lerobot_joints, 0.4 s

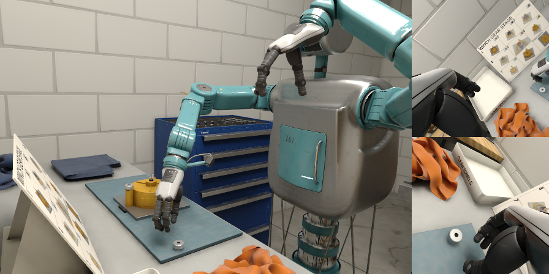R joints 100 7 -116 66 87 -32 25, 612 28 864, -1 0 -100, 74 67 -1, 32, tips 15 23 124, 21 70 125, 4 70 125. L joints 114 48 -55 116 84 -112 62, 446 220 1213, 0 0 -100, -100 0 0, 96, tips 15 12 123, 21 -106 124, 4 -106 125. Torso joints 270. Base. Camera 903 709 1226, -49 -85 -18, -87 49 4
{"right_j1.pos": 100.4, "right_j2.pos": 7.1, "right_j3.pos": -116.0, "right_j4.pos": 66.3, "right_j5.pos": 86.8, "right_j6.pos": -32.4, "right_j7.pos": 25.1, "right_grip.pos": 33, "right_thumb_x.pos": 15.1, "right_thumb_y.pos": 23.3, "right_thumb_z.pos": 124.3, "right_index_x.pos": 21.0, "right_index_y.pos": 70.3, "right_index_z.pos": 125.1, "right_middle_x.pos": 3.6, "right_middle_y.pos": 70.2, "right_middle_z.pos": 125.5, "left_j1.pos": 113.5, "left_j2.pos": 48.3, "left_j3.pos": -55.4, "left_j4.pos": 115.8, "left_j5.pos": 83.6, "left_j6.pos": -111.8, "left_j7.pos": 61.7, "left_grip.pos": 100, "left_thumb_x.pos": 15.2, "left_thumb_y.pos": 12.0, "left_thumb_z.pos": 123.1, "left_index_x.pos": 21.2, "left_index_y.pos": -105.7, "left_index_z.pos": 124.2, "left_middle_x.pos": 4.1, "left_middle_y.pos": -106.2, "left_middle_z.pos": 125.3, "t1.pos": 269.6, "forward.pos": 0.0, "left.pos": 0.0, "turn_left.pos": 0.0}

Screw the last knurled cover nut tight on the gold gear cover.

{"right_j1.pos": 95.8, "right_j2.pos": 1.1, "right_j3.pos": -111.9, "right_j4.pos": 58.1, "right_j5.pos": 90.9, "right_j6.pos": -33.3, "right_j7.pos": 13.8, "right_grip.pos": 33, "right_thumb_x.pos": 14.6, "right_thumb_y.pos": 23.5, "right_thumb_z.pos": 124.3, "right_index_x.pos": 20.9, "right_index_y.pos": 70.2, "right_index_z.pos": 125.1, "right_middle_x.pos": 3.1, "right_middle_y.pos": 70.9, "right_middle_z.pos": 125.4, "left_j1.pos": 113.5, "left_j2.pos": 48.3, "left_j3.pos": -55.3, "left_j4.pos": 115.8, "left_j5.pos": 83.6, "left_j6.pos": -111.7, "left_j7.pos": 61.7, "left_grip.pos": 100, "left_thumb_x.pos": 15.2, "left_thumb_y.pos": 12.0, "left_thumb_z.pos": 123.1, "left_index_x.pos": 21.2, "left_index_y.pos": -105.7, "left_index_z.pos": 124.2, "left_middle_x.pos": 4.1, "left_middle_y.pos": -106.2, "left_middle_z.pos": 125.3, "t1.pos": 269.7, "forward.pos": 0.0, "left.pos": 0.0, "turn_left.pos": 0.0}
